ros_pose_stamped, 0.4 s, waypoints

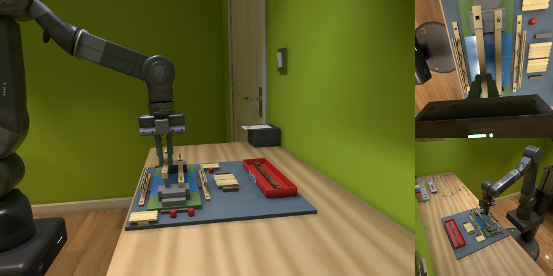R 494 -20 937, 1 0 -100, 100 -1 1, 12. Base. Camera 529 -765 1148, 10 97 -21, 99 -11 -4
pose: {position: {x: 0.4940, y: -0.0201, z: 0.9368}, orientation: {x: 0.710, y: 0.704, z: 0.002, w: 0.003}}
gripper: {position: 0.0120}
base: {forward: 0.0000, left: 0.0000, turn_left: 0.000}

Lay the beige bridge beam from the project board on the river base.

pose: {position: {x: 0.4940, y: -0.0209, z: 0.9278}, orientation: {x: 0.710, y: 0.704, z: 0.002, w: 0.003}}
gripper: {position: 0.0000}
